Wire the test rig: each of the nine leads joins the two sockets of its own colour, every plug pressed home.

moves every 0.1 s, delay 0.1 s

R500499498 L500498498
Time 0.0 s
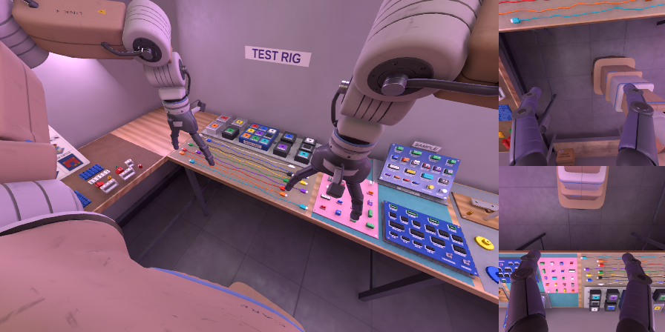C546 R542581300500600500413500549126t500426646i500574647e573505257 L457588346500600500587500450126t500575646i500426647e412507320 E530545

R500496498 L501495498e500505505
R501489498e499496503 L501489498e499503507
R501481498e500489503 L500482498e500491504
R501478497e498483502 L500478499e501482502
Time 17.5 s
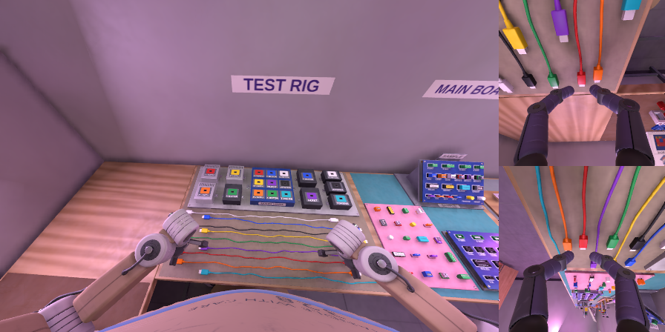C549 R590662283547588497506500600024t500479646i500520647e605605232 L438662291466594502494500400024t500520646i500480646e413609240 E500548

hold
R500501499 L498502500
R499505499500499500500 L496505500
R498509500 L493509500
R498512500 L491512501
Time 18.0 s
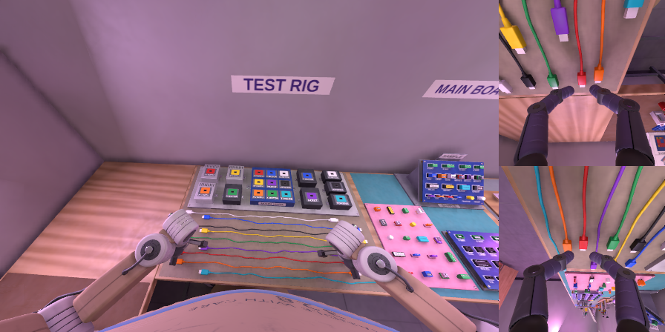C549 R590664283547588497505500600024t500479646i500520647e605605232 L437664291466594502494500400024t500520646i500480646e412609239 E500548

R498512499500499500500 L493513501
R499510499 L496511500
R500507500 L500507499
R501506499t500499501 L503503499
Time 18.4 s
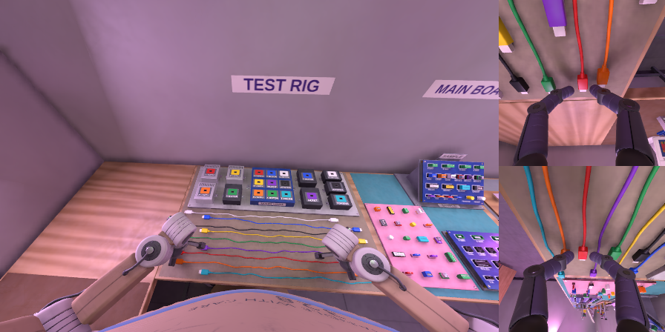C549 R589668283547588498504500600023t500480645i500520647e604605233 L435669292466594502494500400024t500520646i500480646e412609238 E500548

R501502499 L505501499
R502499499 L506499498
L507499498
Rt500505500i500495500 L505500498t500495500i500504500
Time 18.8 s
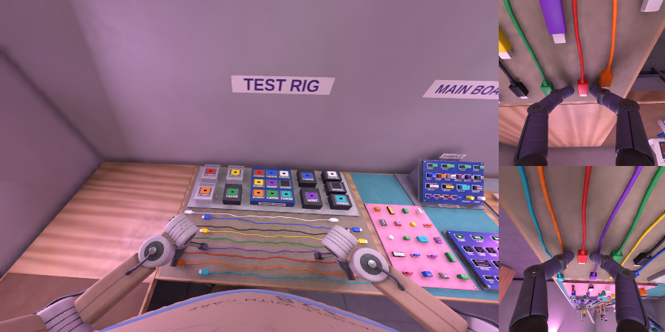C549 R590670283547588498504500600023t500479646i500520646e604605233 L437670292466594502494500400024t500520646i500480646e413609239 E500548

R501500499 L502500498
Rt500505500i500495500 Lt500495500
Rt500506500i500495500 Lt500495500i500504501
R500500500t500506500i500495500 Lt500494500i500504501
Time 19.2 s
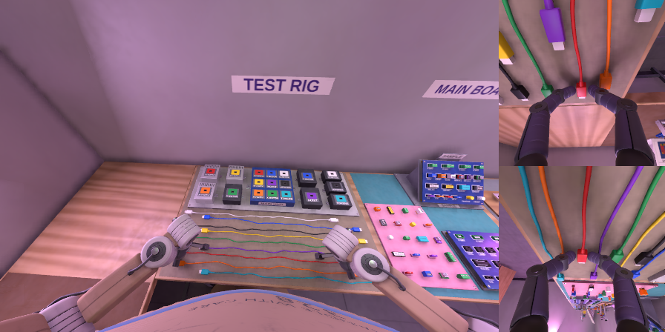C549 R590670283547588498504500600016t500483646i500515647e604605233 L438670291465594502494500400017t500517646i500484646e414610240 E500548

Rt500506500i500495500 Li500504500
Rt500509496i500488495 Lt500493499
R501500501t500525486i500466479 Lt500490496i500512495
Rt500538474i500452460 L500500501t500474486i500534480
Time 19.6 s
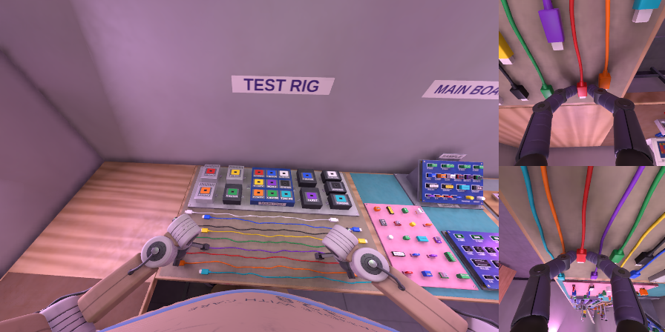C549 R590670284547588497504501600011t500485647i500513647e604606233 L438670291465594501494499400014t500516647i500486647e414610240 E500548

R500497500t500538473i500451457 L500498501t500462474i500549460
R499493499t500532479i500456466 L500494500t500462473i500551457
R499490498t500526485i500461474 L500490499t500468480i500546466
R500488498t500520490i500468481 L499489498t500474485i500540474
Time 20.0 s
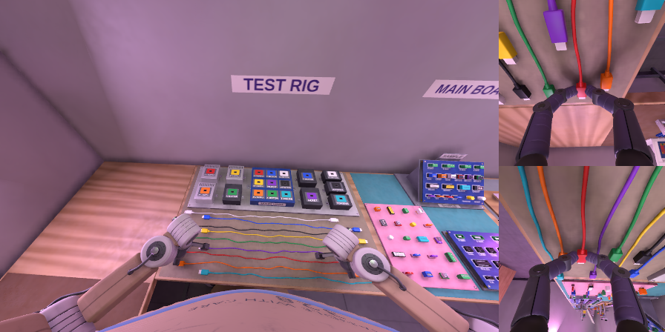C549 R590669283547588498504500600008t500487645i500513646e605605232 L438669292466594502494500400009t500512645i500487646e413609239 E500548

R500490499t500518491i500471484 L499490498t500479490i500533481
R500493500 L499493499t500482491i500530484
L500496500
hold
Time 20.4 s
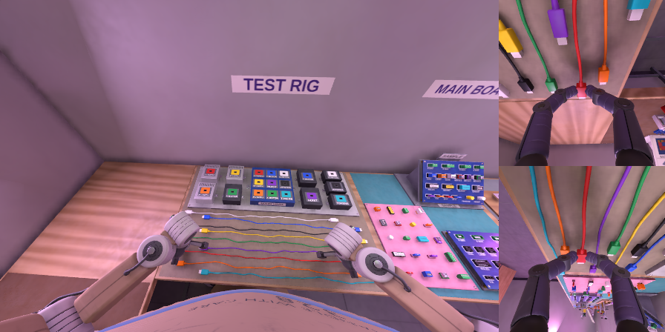C549 R590665283547588498504500600009t500486645i500512646e605605232 L438665291466594502494500400010t500513646i500487646e413609239 E500548

L500499499
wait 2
R500498499
hold
L499499499
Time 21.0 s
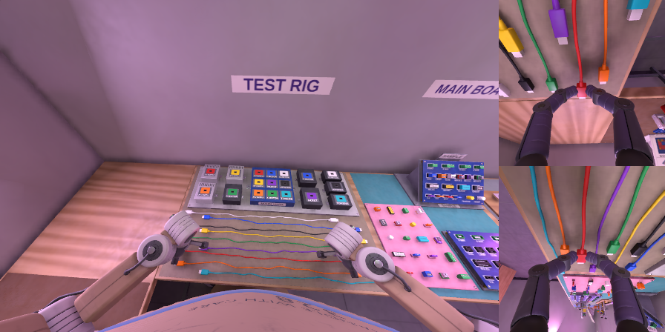C549 R590665283547588498504500600009t500486645i500512646e605605232 L438665291466594502494500400010t500513646i500487646e413609239 E500548

hold
R499499499
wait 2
R500495506504500499500 L500496506503499499500
R501490514508500499500 L500491514507498499500
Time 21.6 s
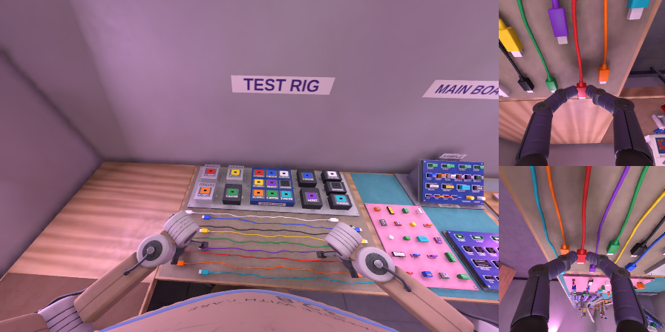C549 R590665283547588498504500600009t500486645i500512646e605605232 L438665291466594502494500400010t500513646i500487646e413609239 E500548

R502484525514500499500 L501484525513498498500
R502479534519500499500 L502479534518498498500
R502477540522499499500 L502477539521497497500
R502476542523499499500 L502476541522497497500
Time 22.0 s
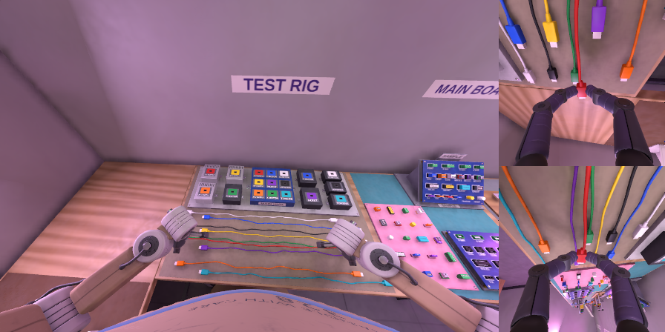C549 R591659295548586515504480598009t500486645i500512646e611602238 L438659303467593518498518402010t500513646i500487646e409607244 E500548

R503475544524500499500t500521490i500468481 L502475543523497497500t500479489i500533481
R502475543524500499500 L502475543523496496500t500479490i500532482
R502475543523500500500t500519492i500471484 L502476542522496496500t500477488i500535479
R502475544522500501500 L502476543521497496500t500473485i500540474
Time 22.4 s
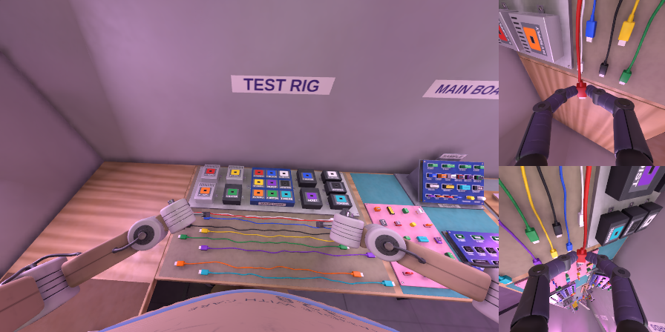C549 R592647317550572548502444583009t500486645i500512646e620588258 L439648324469581550505554416010t500513646i500487646e399596261 E500548

R500477544519501502500 L502477544519496495500t500469482i500544468
R498478545517503504500t500519491 L502478545516496493500t500466478i500548462
R496478545514504506500 L503479545514496492500t500463474i500551456
R496478546513504507500t500521489i500469481 L503479545513496492500t500462473i500552453
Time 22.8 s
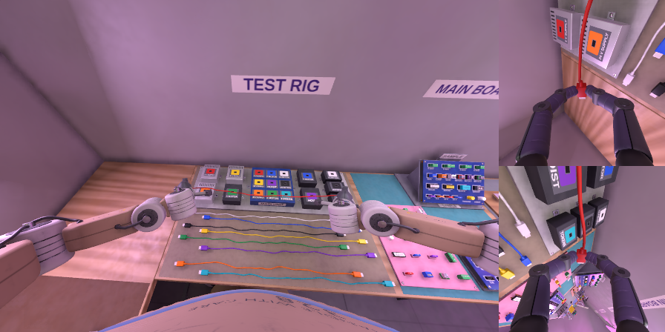C549 R592637337549558565507423564009t500486646i500512646e618578272 L440638345472568568515573434009t500512645i500487646e398586274 E500548

R495479546512504508500t500525486i500464476 L503480545512496492500
R495479546512504507500t500529483i500459470 L504480545512496491500
R495479547513504507500t500532480i500455465 L504479546513496491500
R495479546513504507500t500535477i500452459 L503480545513496492500
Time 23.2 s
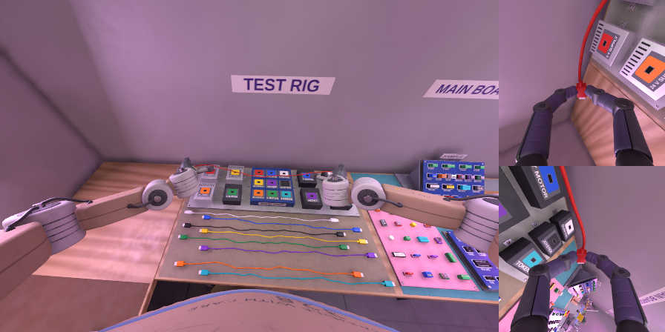C549 R590629358548551571520414548009t500486645i500512646e612573281 L442629366474557578529581450009t500512645i500487646e404582281 E500548

R495479545512504507500t500538473i500449453 L503480545512496492500
R494479545512503508500t500538474 L504480544512496491500e527493517
R491480542512503509500t500537474 L504482540512496491500e528492515
R486483536512504510500 L504484534510496491500
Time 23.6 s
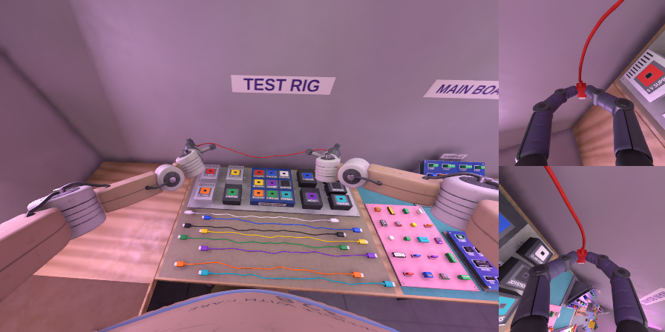C549 R587620379547543577533410530008t500487645i500512646e603570289 L443621387475545586542585468009t500512645i500487646e414579287 E500548

R474487525511504514500 L504488522507496488500
R463492513511503518500 L504493508504496486500
R455496503510503520500e474507506 L505497496503496486500t500465476i500551456
R449498498510503523500t500534478i500452459e473508504 L505498491502496485500t500469481i500546465
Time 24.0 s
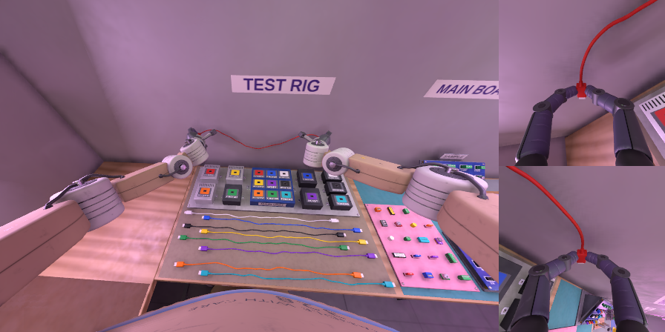C549 R575616389542541581554417513008t500487645i500512646e591571292 L445616395477541588558578479009t500512645i500487646e419580288 E500548

R447498497510503524500i500452460e471509502 L504499490501496484500t500474486i500540473
R447498497510503523500t500529483i500457468e469509501 L505498490501496484500t500480490i500534480
R449500497510502523500t500531482i500455465e469509500 L505499490501496484500t500482492i500530483
R451500495509502522500t500534478i500452459e469508499 L505500489501496484500
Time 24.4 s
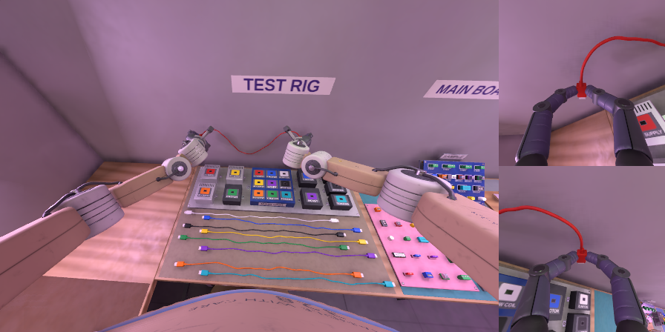C549 R555616389533542585578437501008t500487645i500512646e583574293 L447617392481544588574565483009t500513645i500487646e418583286 E500548

R455501491507502521500t500537475i500449453 L505501487503497482500
R458503487505501520500t500534478i500452459 L505503485505497479500
R462503484503500519500 L504504484507497477500
R463504481502500519500t500529484i500457468 L505506482508497476500t500478489i500532481e492517481
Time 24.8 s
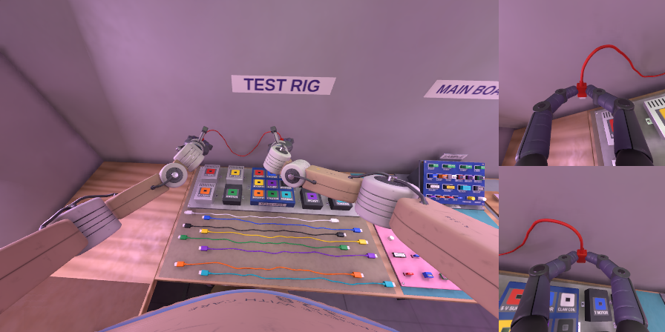C549 R532617385520542588595469493008t500487645i500512646e570579291 L450618386491544589592538491010t500513646i500487646e415591278 E500548

R465504481501500517500t500524488i500463476 L505506483508497477500t500474486i500537476e494515481
R467504483501500515500t500518492i500470483 L504505485508498480500t500471483i500542471e497513482
R475502488501500511500t500518492i500471483 L503503489506498485500t500475486i500537476
R485501492501500507500 L503501493503499491500t500480490i500531482
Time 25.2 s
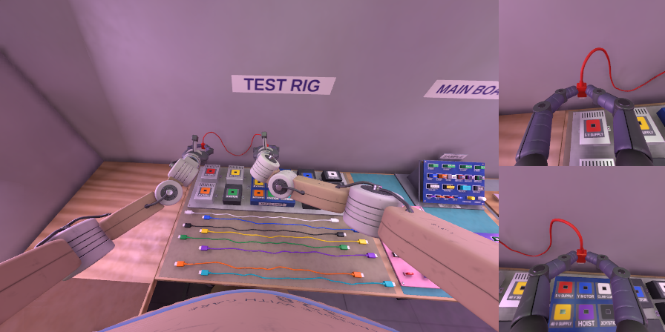C549 R518619379511545589599491493009t500486646i500512646e566582289 L452620381499536593599510497009t500513646i500487646e413595272 E500548

R493500496 L503500496502500496500t500481491i500530483
R499499498500499501500
hold
hold
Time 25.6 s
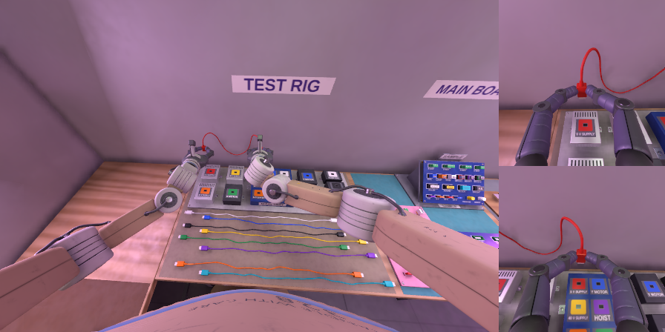C549 R513620377507545589600498493009t500486646i500512646e564583287 L452621379502533594600501498010t500513646i500487646e413597269 E500548

hold
hold
R502499498 L501497499
R503498498 L502497499
hold
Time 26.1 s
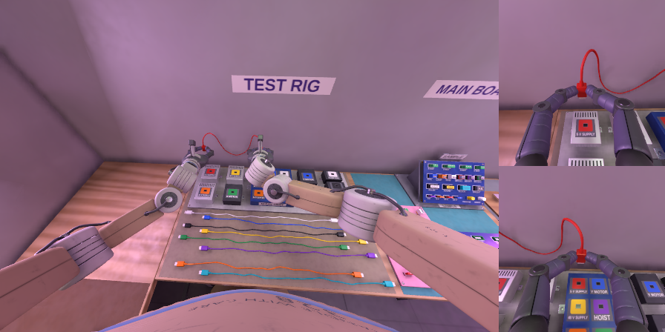C549 R514620377507545589600498493009t500486646i500512646e564584287 L453621379502533594600501498010t500513646i500487646e413597269 E500548

hold
hold
R501500499e495504498 L501500498e505505499
R501506499e495510498 L501505498e514517492
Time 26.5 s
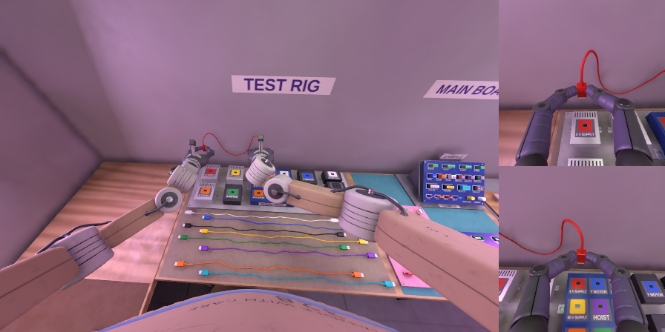C549 R514620377507545589600498493009t500486646i500512646e564583287 L453621379502533594600501498010t500513646i500487646e413597269 E500548

R501513498e497515499 L501513498e522529488
R501519498e497519500 L501519499500500500500e525533487
R501524499e496521499 L501524499e525531489
R501522499e496520499 L501522498e520527492
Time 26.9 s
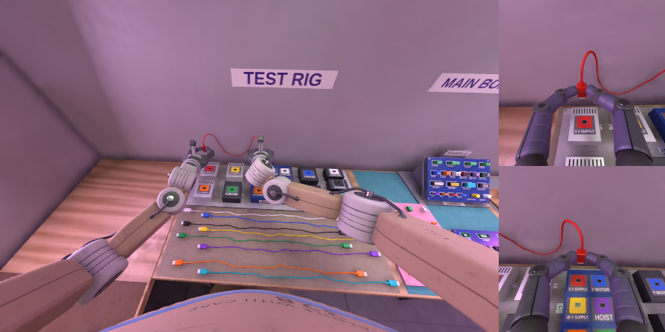C549 R514622377507545589600498493009t500486646i500512646e563585286 L453622379502533594600501498010t500513646i500487646e423604263 E500548

R500519498e498520500 L501519498e516524495
R500516498e498519501 L500516499e514523497
R501516499e499519501 L500517499e514523497
R501518499e498520501 L501518499e514523497
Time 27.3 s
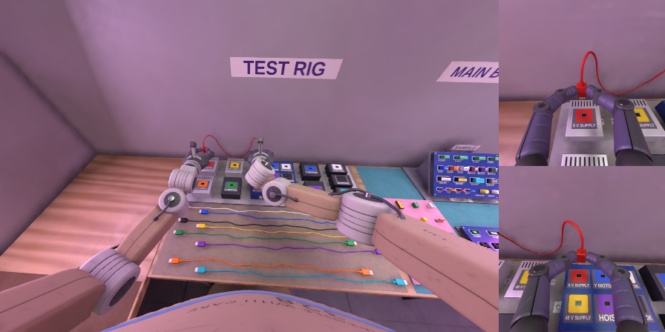C549 R514622377507545589600498493009t500486646i500512646e563585286 L453623379502533594600501498010t500513646i500487646e429606259 E500548

R501518499e498520501 L501518499e514522498
R501518498e499520501 L501518499e515522498
R501517498e499519501 L500517499e517521497
R501513499e500518502 L500513498e518520498
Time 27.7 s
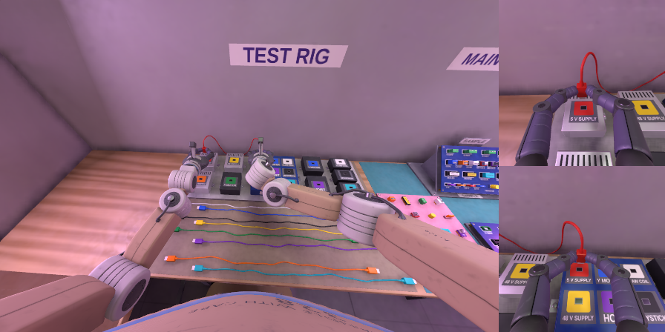C549 R514622376507545589600498493009t500486646i500512646e563585286 L453623378502533594600501498010t500513646i500487646e436607257 E500548

R501506499e500513503 L500507498e518515499
Re499505502 Le513506500
L501498499
hold
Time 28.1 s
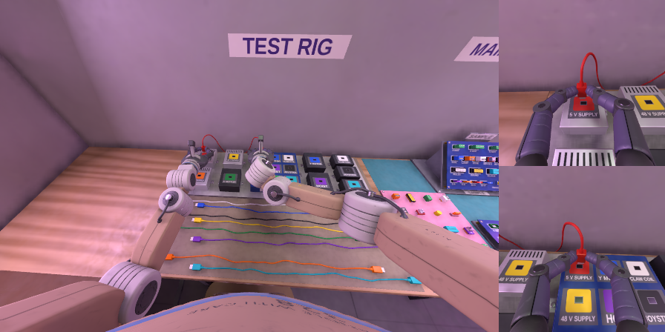C549 R514620376507545589600498493009t500486646i500512646e564584287 L452621378502533594600501498010t500513646i500487646e441607255 E500548

hold
hold
R500499499
R500501499500501501500 L501500499
R500504500500500502500 L501503499
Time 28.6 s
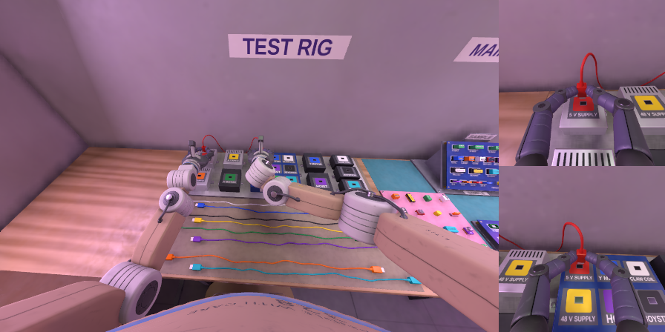C549 R514620376507545589600498493009t500486646i500512646e564585286 L453621378502533594600501498010t500513646i500487646e441607256 E500548

R500507500500500502500 L501506499500500499500
R501508499 L501507498
R500507498 L500507498
R500507498 L500508499
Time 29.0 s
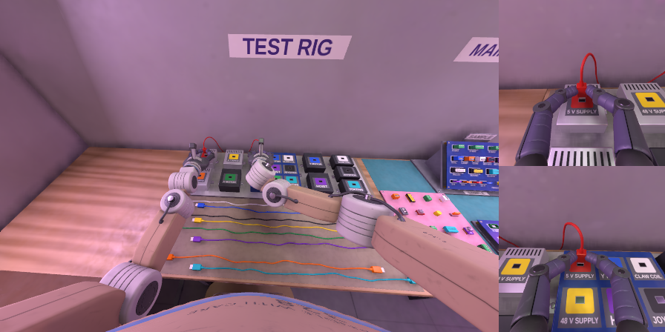C549 R514624376507545589600500493009t500486646i500512646e562586285 L453625378502533594600500498010t500513646i500487646e441607255 E500548

R500507499 L500507499
R501506499 L500506499
R501506499t500523488i500467479 L500506499t500477488i500535478
Rt500527485i500462474 L500506499t500473485i500540473
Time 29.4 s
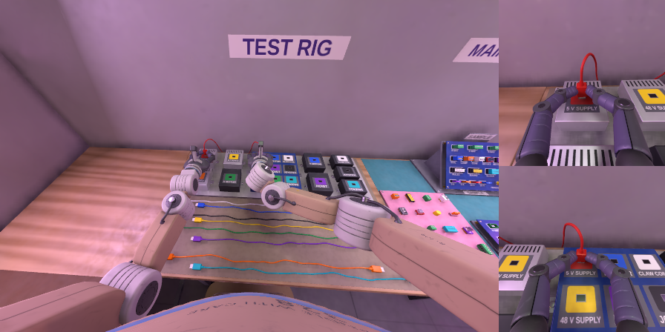C549 R513626377506545589600500493009t500486646i500512645e561587285 L453627379502532595600500498010t500513646i500487646e441607256 E500548

Rt500531482i500458469 Lt500469482i500544468
Rt500534479i500454463 Lt500466478i500547462
Rt500537475i500451457 Lt500463474i500550456
R502504501495500500500t500538473i500450454 L500504501494500501500t500462473i500552453
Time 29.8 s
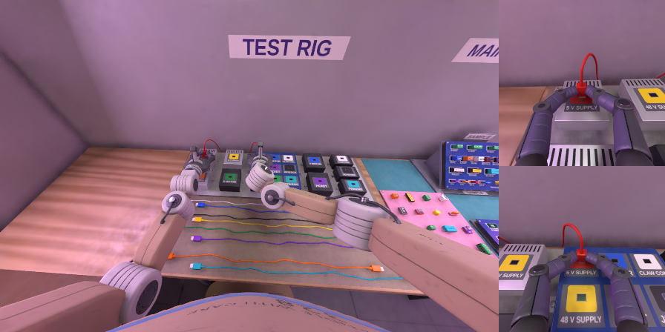C549 R513626377506545589600500493008t500487645i500512645e561587285 L453627379502532595600500498009t500513645i500487646e441607257 E500548

R502503504486500501500t500538474 L500504503486500501500
L500505503488500501500t500463474
R501505499501500499500 L500507499500500500500
R501506496509500499500 L500509495509500499500
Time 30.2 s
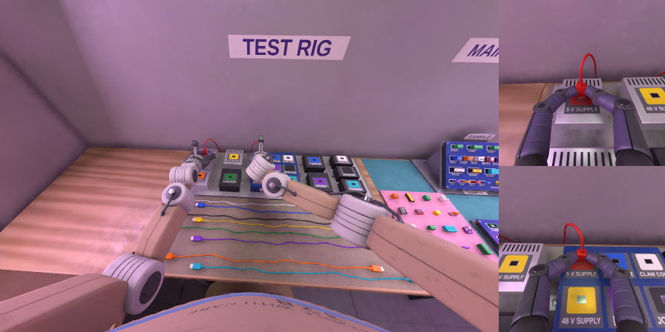C549 R513627378506554584600501493008t500487645i500512645e560586286 L453627380502542591600501498009t500512645i500487646e442605260 E500548

R501507495512500499500 L499510494512500499500
L500509497506500500500
R501504500496500499500 L500507500495500501500
R502503502489500500500 L500505502488500501500
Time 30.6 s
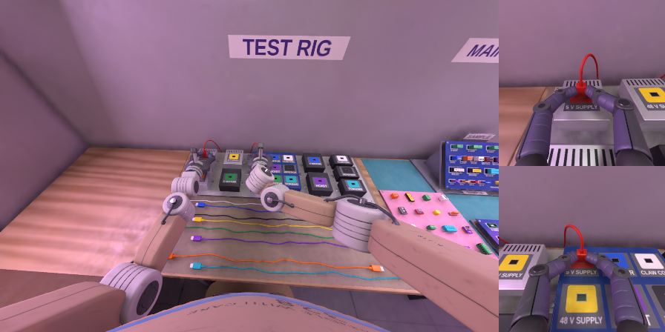C549 R513627378506545589600501493008t500487645i500512645e560587285 L453627379502532595600501498009t500512645i500487646e442607257 E500548

R502503503487500500500 L500505503486500501500
R502503502492500500500
R501505499502500500500 L500507498501500500500
R502505498506500499500 L500508496505500499500
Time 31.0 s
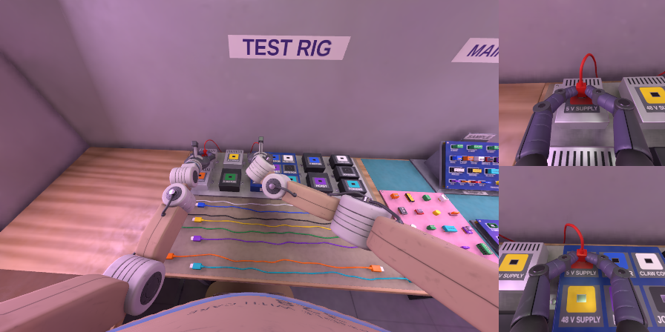C549 R513627378506552585600501493008t500487645i500512645e560586285 L453627380501540592600501498009t500512645i500487646e442606259 E500548

hold
R501505499
hold
hold
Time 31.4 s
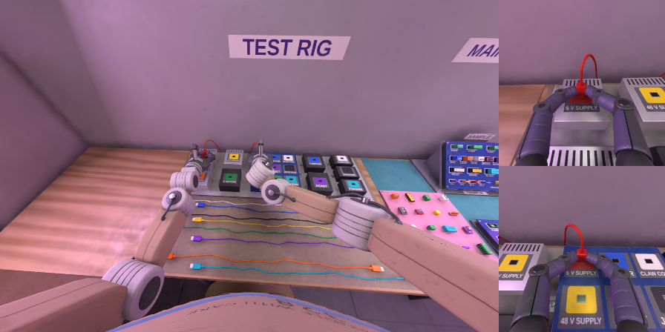C549 R513627378506549587600501493008t500487645i500512645e560587285 L453627379502537593600501498009t500512645i500487646e442606258 E500548

R502504501494500500500 L500507500493500501500
R502504502490500500500 L500507501489500501500
R502506500497500500500 L500507500496500500500
R501508497507500499500 L500508497506500500500
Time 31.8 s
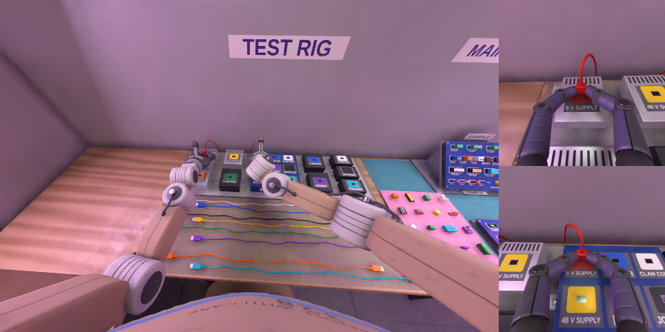C549 R513627378505554584600501493008t500487645i500512645e560586285 L453628380502542591600501498008t500512645i500487646e443606260 E500548

R501509496511500498500t500538473i500450457 L499509496511500499500e494506489
R501507497511500499500 L499509496511500499500e494505491
R501505498502500499500 L500508498501500500500e498501499
R502503500491501500500 L500506500490500501500
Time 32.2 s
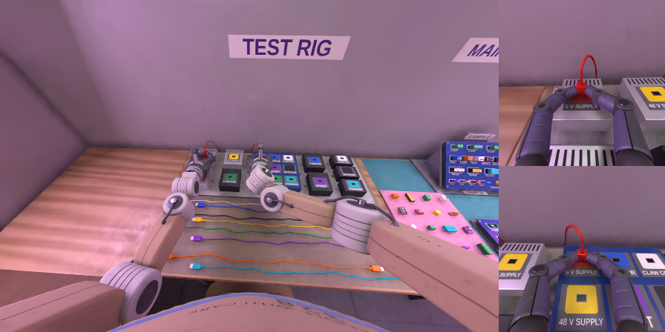C549 R513628377506543590600501493008t500487645i500512645e560588284 L453628379502531595600501498009t500512645i500487646e441607257 E500548

R502502502486501500500 L500505501485500501500
R502502503487500500500 L500505502487500501500
R502504500497499500500 L500507500496500500500
R501505497507500499500 L499508498506500499500
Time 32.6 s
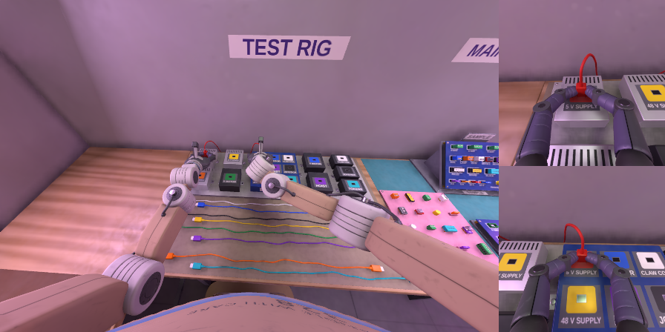C549 R513628378506556583600501493008t500487645i500512645e559586285 L453628380501543590600501498008t500512645i500487646e442606260 E500548

R501506496512500499500 L499509497511500499500
R501506496511500499500 L499509497510500500500
R501504498501500499500 L500508498501500500500
R501503500491500500500 L500506500491500501500
